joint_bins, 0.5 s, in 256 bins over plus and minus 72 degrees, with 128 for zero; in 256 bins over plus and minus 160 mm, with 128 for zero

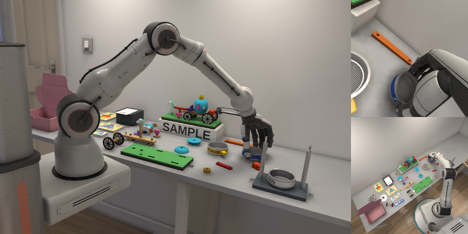R joints 26 42 85 28 21 -67, 750 -288 31, 1 -17 -98, 100 6 0, 86, tips 21 12 177, 30 120 178, 6 119 178, -18 115 173, -39 117 155. Torso joints 462. Base. Camera -429 -768 532, 75 59 -28, 63 -78 5

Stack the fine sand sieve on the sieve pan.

128 124 128 122 132 132 133 128 128 128 128 128 128 128 128 128 128 128 128 128 128 128 128 128 128 128
